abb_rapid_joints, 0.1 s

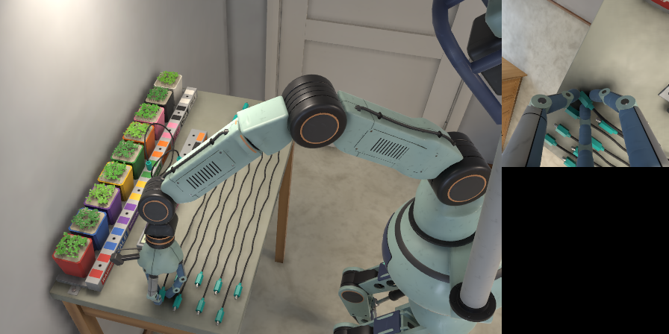R joints -23 44 75 17 47 102, 539 310 868, 0 30 -95, -1 -95 -30, 17, tips 0 -19 147, 14 8 147, -13 8 147. Torso joints 250. Base. Camera 214 810 1909, 16 -65 -74, -97 -23 0
MoveAbsJ [-22.8,44.3,75.1,17.3,46.6,101.8], vmax, fine, tool0;
g_MoveTo 17.3;
Set_thumb [0.0,-18.5,146.7];
Set_index [13.8,8.1,146.5];
Set_middle [-13.4,7.5,146.8];
Set_torso [249.7];
Set_base [0.0,0.0,0.0];

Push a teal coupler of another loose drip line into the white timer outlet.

MoveAbsJ [-21.8,43.9,76.8,22.2,45.1,97.1], vmax, fine, tool0;
g_MoveTo 12.1;
Set_thumb [0.0,-19.8,147.1];
Set_index [9.8,5.1,146.5];
Set_middle [-10.2,5.9,146.8];
